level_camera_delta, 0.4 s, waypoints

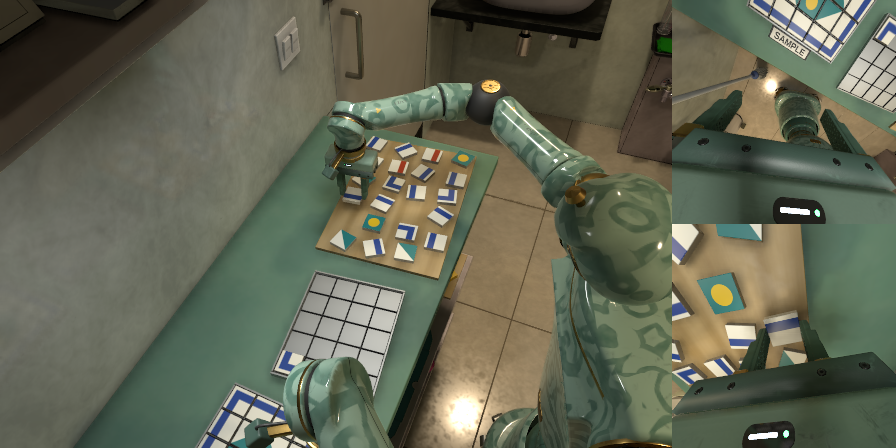R -30 906 892, 0 100 0, -94 0 33, 43. L -49 714 216, -1 100 0, 17 0 99, 110. Base. Camera 1801, -6 75 66, 100 8 0

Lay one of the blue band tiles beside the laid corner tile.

R468481348500500500496 L500500500 B500500500
